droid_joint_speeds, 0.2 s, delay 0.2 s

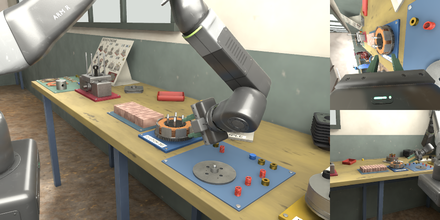R joints 11 63 71 59 81 -54, 573 54 79, -8 88 -47, 19 -46 -87, 36. Torso joints 472. Base. Camera 215 -562 360, 39 87 -31, 91 -41 2

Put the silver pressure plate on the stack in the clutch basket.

[-0.09, -0.15, 0.04, -0.53, -0.27, -0.09, 0.67, 0.000, 0.000, 0.000, 0.00]
